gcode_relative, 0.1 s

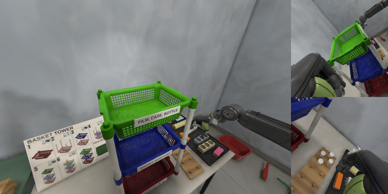R 515 -367 282, 0 0 -100, 90 43 0, 57, tips 15 11 124, 24 83 125, 6 83 125, -10 40 66, -22 39 60. L 295 335 637, 15 -26 -95, -49 82 -30, 0, tips 23 -46 82, 17 -49 125, 6 -44 75, -10 -40 68, -23 -38 61. Base. Head -6 26. Camera 113 -9 724, 89 -9 -44, -10 -99 0

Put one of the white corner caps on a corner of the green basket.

T1 G91 G1 X-0.7 Y1.9 Z1.0 A0.0 B0.0 C0.0 S57.1
T2 G91 G1 X-0.9 Y2.5 Z-0.4 A-0.1 B0.0 C0.0 S0.0
M100 (base) 2.5 -4.9 0.7
